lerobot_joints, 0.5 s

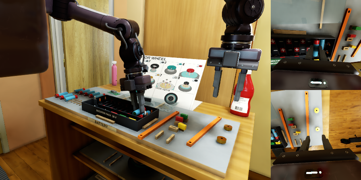R joints 131 57 -138 102 -73 18 129, 474 -351 157, 0 0 -100, 0 -100 0, 40. L joints 92 7 -108 86 -60 5 170, 461 -78 48, 0 -21 -98, 0 -98 21, 17. Torso joints 803. Base. Camera -24 -410 280, 78 57 -26, 59 -80 3
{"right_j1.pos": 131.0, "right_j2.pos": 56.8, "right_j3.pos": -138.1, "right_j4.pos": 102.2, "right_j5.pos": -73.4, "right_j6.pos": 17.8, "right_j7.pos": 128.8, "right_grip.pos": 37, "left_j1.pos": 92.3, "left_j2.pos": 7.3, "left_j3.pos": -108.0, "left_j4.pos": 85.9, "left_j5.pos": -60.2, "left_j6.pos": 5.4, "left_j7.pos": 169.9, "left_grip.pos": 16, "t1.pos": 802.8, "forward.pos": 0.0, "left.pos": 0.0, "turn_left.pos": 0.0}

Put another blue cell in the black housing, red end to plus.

{"right_j1.pos": 131.0, "right_j2.pos": 56.9, "right_j3.pos": -138.1, "right_j4.pos": 102.1, "right_j5.pos": -73.4, "right_j6.pos": 17.8, "right_j7.pos": 128.7, "right_grip.pos": 37, "left_j1.pos": 93.4, "left_j2.pos": 4.0, "left_j3.pos": -108.3, "left_j4.pos": 83.6, "left_j5.pos": -63.5, "left_j6.pos": 6.4, "left_j7.pos": 170.9, "left_grip.pos": 29, "t1.pos": 802.8, "forward.pos": 0.0, "left.pos": 0.1, "turn_left.pos": 0.0}
